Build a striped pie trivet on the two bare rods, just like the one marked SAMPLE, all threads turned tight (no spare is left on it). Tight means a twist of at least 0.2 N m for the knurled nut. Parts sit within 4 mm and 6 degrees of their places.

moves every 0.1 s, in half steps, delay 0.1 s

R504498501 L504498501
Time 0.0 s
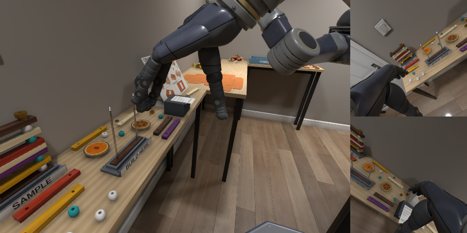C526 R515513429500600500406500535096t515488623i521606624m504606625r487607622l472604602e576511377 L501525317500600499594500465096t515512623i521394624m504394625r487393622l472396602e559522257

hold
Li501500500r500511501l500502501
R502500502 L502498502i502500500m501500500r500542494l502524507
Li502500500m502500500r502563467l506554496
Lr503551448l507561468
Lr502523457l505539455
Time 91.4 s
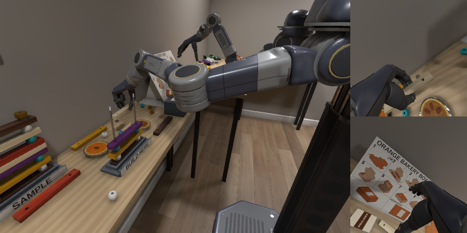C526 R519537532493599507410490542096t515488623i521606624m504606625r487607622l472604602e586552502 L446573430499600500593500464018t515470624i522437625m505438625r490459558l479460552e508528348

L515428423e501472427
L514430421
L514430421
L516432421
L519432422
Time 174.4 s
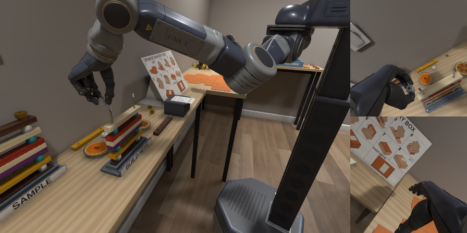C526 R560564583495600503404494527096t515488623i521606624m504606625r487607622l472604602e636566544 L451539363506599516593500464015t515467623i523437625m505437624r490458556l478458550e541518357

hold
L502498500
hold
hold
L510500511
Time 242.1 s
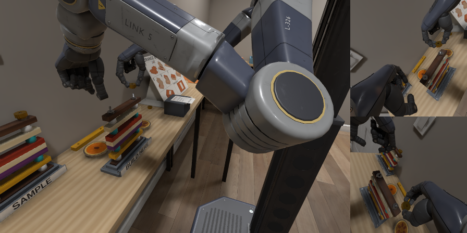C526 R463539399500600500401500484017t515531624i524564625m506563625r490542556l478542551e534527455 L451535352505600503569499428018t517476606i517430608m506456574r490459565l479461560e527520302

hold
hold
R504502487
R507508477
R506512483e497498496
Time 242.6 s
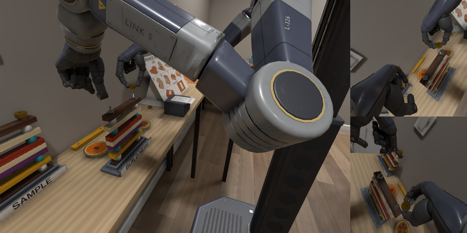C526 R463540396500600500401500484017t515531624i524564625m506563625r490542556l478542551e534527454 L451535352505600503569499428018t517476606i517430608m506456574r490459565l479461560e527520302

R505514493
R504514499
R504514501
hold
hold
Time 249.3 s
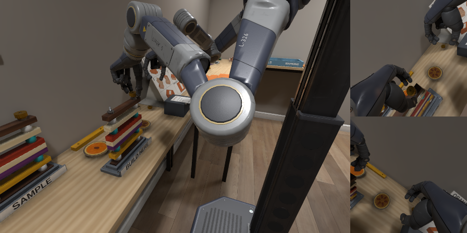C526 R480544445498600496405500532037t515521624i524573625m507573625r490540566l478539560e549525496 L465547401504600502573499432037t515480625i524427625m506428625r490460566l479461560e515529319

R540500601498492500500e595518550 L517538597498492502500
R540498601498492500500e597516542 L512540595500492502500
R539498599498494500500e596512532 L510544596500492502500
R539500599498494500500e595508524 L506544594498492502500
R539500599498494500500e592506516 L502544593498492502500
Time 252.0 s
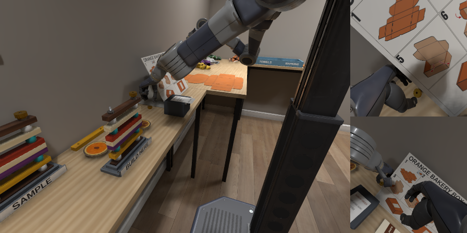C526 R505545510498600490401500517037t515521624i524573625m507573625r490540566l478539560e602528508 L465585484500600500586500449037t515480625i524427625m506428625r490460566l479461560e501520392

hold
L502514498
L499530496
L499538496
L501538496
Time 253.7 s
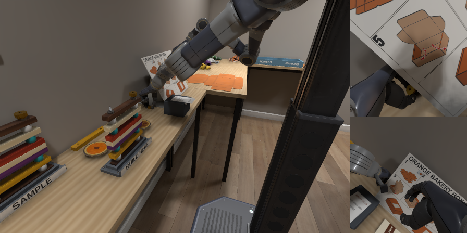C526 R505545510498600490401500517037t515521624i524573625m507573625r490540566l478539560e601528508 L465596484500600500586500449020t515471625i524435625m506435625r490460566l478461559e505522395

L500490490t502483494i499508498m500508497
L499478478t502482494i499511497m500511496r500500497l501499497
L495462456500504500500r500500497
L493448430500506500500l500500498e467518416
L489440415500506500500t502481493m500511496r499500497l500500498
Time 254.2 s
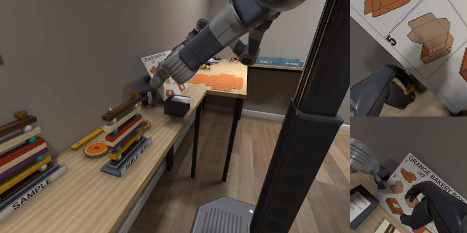C526 R505545510498600490401500517037t515521624i524573625m507573625r490540566l478539560e601528508 L464590477500600500585500447017t515468624i524435625m506436625r491460561l479460555e500525383

L488438409500506498500l500500498
L488438409500508498500r500499497l500499498
L486442407500508500500r500499498l500499498e495510412
L484444407498508500500e497504415
L484444405498508498500e504502420
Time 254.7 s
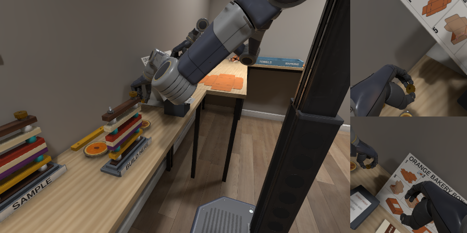C526 R505545510498600490401500517037t515521624i524573625m507573625r490540566l478539560e602528507 L460574453499600500581501442017t515468624i524436625m507436625r490459557l478459552e498529357

L483446403500506498500r500499499l500499499e509500424
L481448404500506500500e511496426
L479448404500508500500e512494429
L479448404500508498500r499499499e512490431
L479450404500506498500e514488435
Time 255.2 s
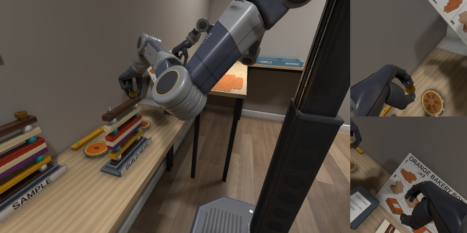C526 R505545510498600490401500517037t515521624i524573625m507573625r490540566l478539560e602528508 L455560427499600500577501437017t515468624i524436625m507436625r490458556l478458551e502529337

L479452404498504500500e517486439
L481452404e520484442
L483454401e522484444
L485456401e524484446
L489458401e527486449
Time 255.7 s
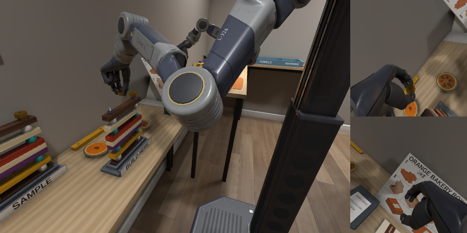C526 R505545510498600490401500517037t515521624i524573625m507573625r490540566l478539560e602528507 L449548401499600500576500435017t515468624i524436625m507436625r489457556l478458551e508525321

L493460398e531486451
L497466397e538488454
L503474398e544492457
L510484405e549500464
L515496423e545504475
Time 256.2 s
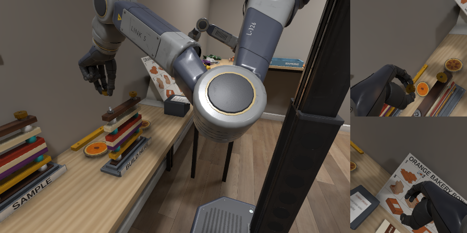C526 R505545509498600490401500517037t515521624i524573625m507573625r490540566l478539560e602528507 L448539374499600500576500435017t515468624i524436625m507436625r489457556l478458551e520523309

L515502449e534506485
L510504474500500500500
hold
L502500500
hold
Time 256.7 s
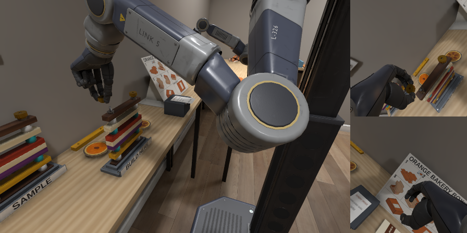C526 R505545509498600490401500517037t515521624i524573625m507573625r490540566l478539560e601528508 L450539364500600500576500435017t515468624i524436625m507436625r489457556l478458551e525524307

hold
hold
hold
L504500501
hold
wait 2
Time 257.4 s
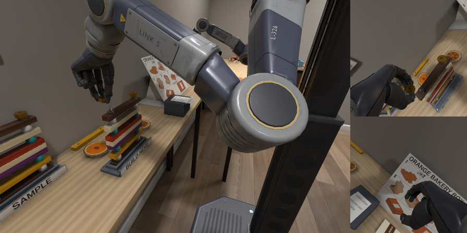C526 R505545509498600490401500517037t515521624i524573625m507573625r490540566l478539560e601528508 L451540364500600500576500435017t515468624i524436625m507436625r489457556l478458551e525524307

L513502506
L522506513
L518510511
L509514505
L504516501
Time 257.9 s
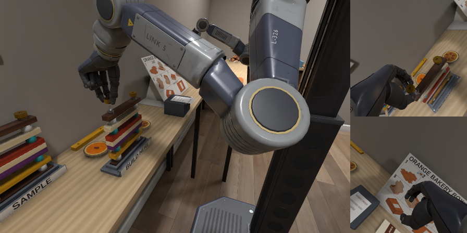C526 R505545509498600490401500517037t515521624i524573625m507573625r490540566l478539560e601528508 L454542366500600500576500435017t515468624i524436625m507436625r489457556l478458551e528527308

L502514500
L502508498
hold
hold
hold
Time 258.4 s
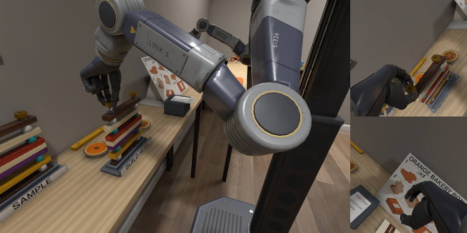C526 R505545510498600490401500517037t515521624i524573625m507573625r490540566l478539560e601528508 L454544367499600500576500435017t515468624i524436625m507436625r489457556l478458551e529528309

L502506498
L502510498
L502512498
L502512498498502500500
L502512498498516498500
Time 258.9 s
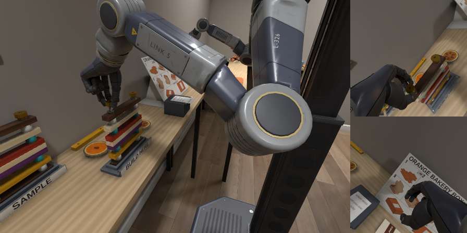C526 R505545510498600490401500517037t515521624i524573625m507573625r490540566l478539560e601528508 L454544367498600500575501434017t516468624i524436625m507436624r489457556l478458551e529528309

L502512498500532498500
L501510496500538498500
R500498498 L502504498500538500500
L502498500500538500500e480478489
L504496501500538500500
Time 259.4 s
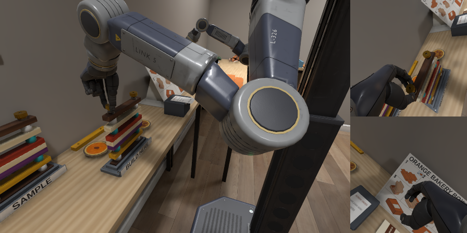C526 R504545509498600491401500517037t515521624i524573625m507573625r490540566l478539560e601528508 L453546366499600499550500414017t515468624i524436625m507436625r489457556l478458551e526525307

L504496499500538500500t503481494i498510497
L502498500502536500500
L502498502502522500500
hold
hold
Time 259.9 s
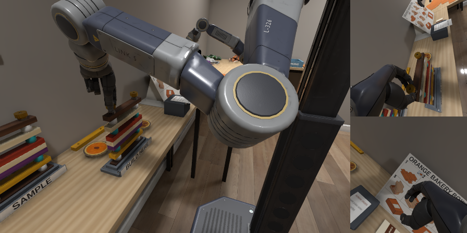C526 R504545509498600491401500517037t515521624i524573625m507573625r490540566l478539560e601528508 L453546366500600500528500404017t516469624i524436625m507437625r489457556l478458551e521521306

hold
R497498482500492500500t500503500i500498500m500499500 Lt501489497i499505499m499505498
R488496461502484500500t501510498i499495499m499496499r500500498l501501498 Lt499500500i500501500m500501500
R476494435502476500500t500504500i500498500m500499500r501500500l501500500e470490519 Lt500501500i500498500m500498500
R467490414502468500500t500498500i500501500r500500501e457486523 Lt500502500i500497500m501497500
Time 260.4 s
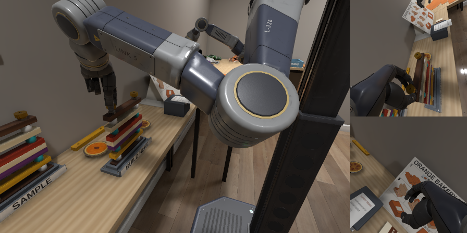C526 R501545501500600491400500506027t515527623i523569625m506570624r490540565l479539559e598527509 L454546366500600500528500404020t515471625i524436625m506436625r489457556l478458551e521522306

R463488402502464502500t500495501m500501501r500500501l500500501e444486519 Lt501503500i500496500m500496500
R464488398502464502500e438486516 Lt501507500i500493500m500492500r500501502l500501501
R466490398502464500500e429484513 L502500498t500507500r500502506l501503503
R466490398502462500500e425482509 L502498498m500496500r500501504l500501504
R465490400500462502500e422482504 L500490500500496500500t499502500r500501503l501501503
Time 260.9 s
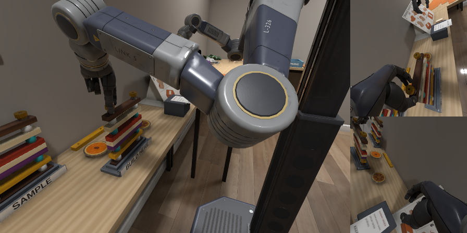C526 R491542474502600494404501472034t515522624i524571625m506571625r490540566l479539560e580522514 L454546366500600500528500404036t516479624i524428625m507427625r490459560l478460554e521521306

R465490400500464502500e419480496 L500480502500490500500r500501505l500499504
R465490400502464502500e414478491 L498464502500482500500l501501504
R465490400500464502500e412476483 L498450502500474502500r500500504l501501504
R465488400500464502500e413476475 L501442504500468500500
R467488400501462504500e412472467 L506438501500466500500
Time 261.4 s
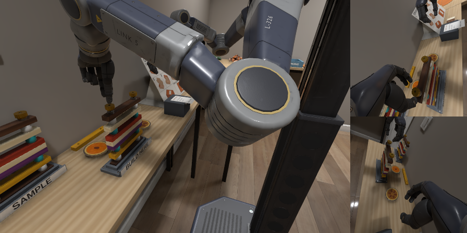C526 R481539447503600496419501441034t515522624i524572625m506571625r490540566l479539560e556516510 L453536367500600500546500411037t515480624i524428625m507427625r490460566l479461559e520518304

R467488400501462504500 L518440499500466500500
R467486400500464502500 L530450496500466500500
R469486400500464502500 L543472491500468500500e524498486
R469490400501464504500 L551500490500468500500e541512490
R469494400501464504500 L540526494500468498500
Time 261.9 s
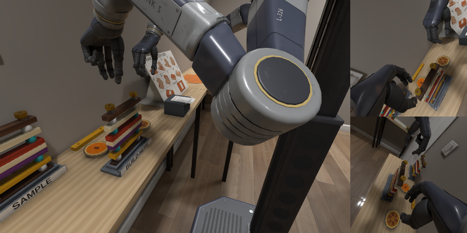C526 R471536419502600499445500417034t515522624i524572625m506571625r490540566l479539560e534508496 L461527365499600500571500430037t515479624i524428625m507427625r490460566l479461559e525518301

R471500401501464504500 L518544501500468498500
R474512409501466504500e452478422 L491550505500468500500
R478522422498470502500e463484429 L469546509500466500500
R486524448498478502500 L461538510500468500500
R494518471500486502500 L465530509500474500500
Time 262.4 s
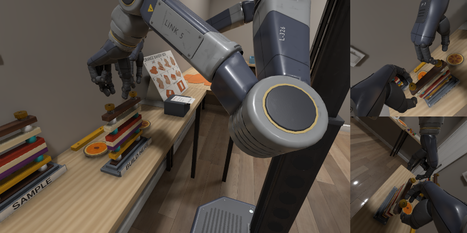C526 R464540396501600500472500404034t515522624i524572625m506571625r490540566l479539560e521503476 L457539366500600500589500455037t515479624i524428625m507427625r490460566l479461559e529525306

R500508488 L475518508500482500500
L487508506498488500500
L496502503498494502500
hold
hold
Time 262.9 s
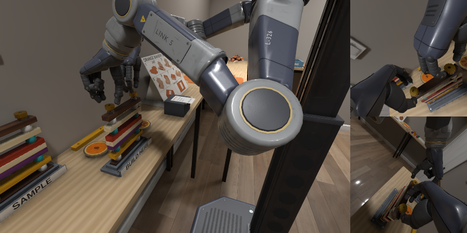C526 R463541395500600500474500403034t515522624i524572625m506571625r490540566l479539560e521503474 L453541367500600500593500465037t515479624i524428625m507427625r490460566l479461559e526527308

hold
hold
hold
R505498505 L503498504
hold
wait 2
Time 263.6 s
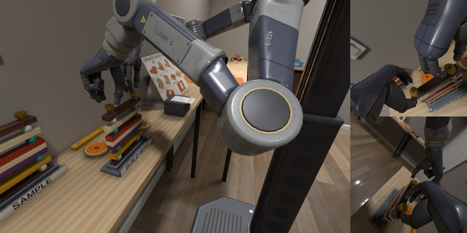C526 R463541395500600500474500403034t515522624i524572625m506571625r490540566l479539560e521503475 L453541367500600500593500464037t515479624i524428625m507427625r490460566l479461559e526527308

R502506502 L504504501
R502512502 L504512501
R504516501 L504516501
R504518501 L502518502
R504518501 L502516502
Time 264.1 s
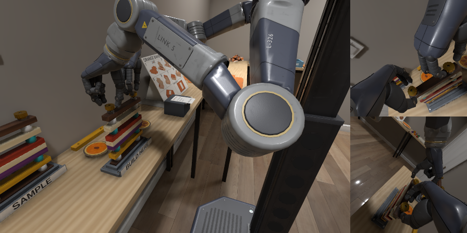C526 R463545395500600500474500403034t515522624i524572625m506571625r490540566l479539560e522505475 L453545367500600500593500464037t515479624i524428625m507427625r490460566l479461559e528528309

R502512502 L504512501
R502506502 L504506501
hold
hold
hold
Rt500508500i500492500m500492500 Lt500491500i499508500m500508500
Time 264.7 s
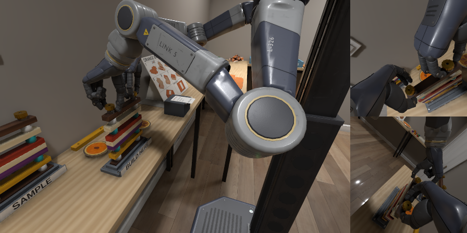C526 R463547395501600500474500403034t515522624i524572625m506571625r490540566l479539560e522506474 L453547367500600500593500464037t515479624i524428625m507427625r490460566l479461559e529529310

Rt500502500i500499500m500499500 Lt500487500i499511500m500512500
Rt500507499i500497500m500497499r500500499l500500499 Lt500491500i500508500m500508500
Rt500504500i500495500m500495500r499500500l501500500 Lt500495499i500501500m500501500
Rt500503500i500495500m500495500r500500501l501500500 Lt501491497i500501499m499503498r500500497l500499498
Rt500497500i500495500m500496500r500500501 Lt501486495i499504498m499506497l501500497
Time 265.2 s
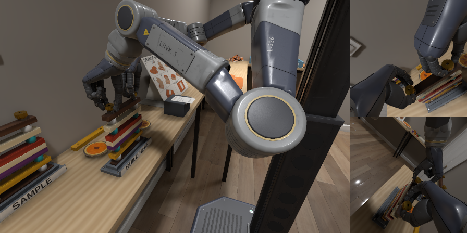C526 R463547395500600500474500403021t515529624i524565626m506565626r490540566l479539560e522506474 L453547367500600500593500464020t515470624i524436625m506434626r490460565l479461559e529529310

Rt500503499i500499499m500499499 Lt501488496r500500497l501500497
Rt501509498i499497499m500497498r500500497l500500498 Lt501488496i499506498m500508497r500500497l501499498
R505498503t501514497i499494498m500494498 Li499506499l501500498
Ri499493498m500493498r500500497l500500497 Lt500488497r500500497l500500498
R504498501500520500500i499492498m500492497r500500497 L502498500500520500500t500492498i500503499m500505498l500500498
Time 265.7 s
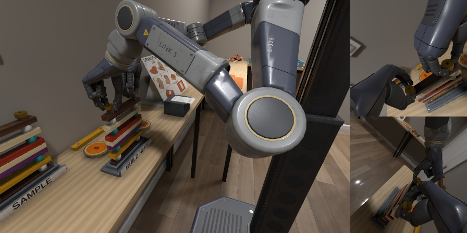C526 R463547395501600500474500403019t516530624i524564625m506565625r490540564l479539557e522506474 L453547367500600500593500464018t515470624i523437625m506435625r490460561l479461555e530530310

R504500499500558500500t500507498i499494499m500494498r500500497l501501497e523542505 L502498500500560500500i500503499r500499497l500500498e496468470
R504500501500586500500i499495499r500500497e537570488 L504498499500586500500t500491497m500505498r500499497l500499498
R503498504500596502500t502509498r500500497l500501498 L504498499500594500500t499489497m500506498l500499498
R503498504500598502500t502512497i499494498m499493497l500500498 L502498502502596500500t499487497i499505499m500507498r500499498
R503500504500600500500m499492497r500501497l500500498 L500498502502600500500l500499499
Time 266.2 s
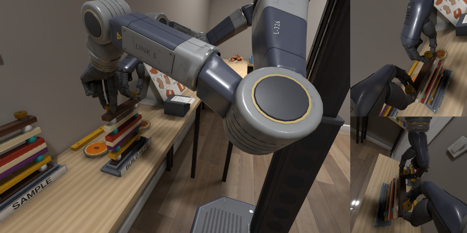C526 R464547395500600500416500445019t514530624i524564625m506565625r490540559l479540554e528517472 L453547367500600499546499411018t516469624i524437625m506435625r490459557l478459552e524520303

R502498502500600500500i498493498l500501498 L501498504500602502500r500499499l500499499
R502498502500602500500t502511497l500501498 L503498504500602502500t498488496r500498499
R502498502500602500500r499501499 L505498503502600500500
R503498504502600502500 L505498503500600500500e417452539
R505498503502584502500 L505498503500586500500
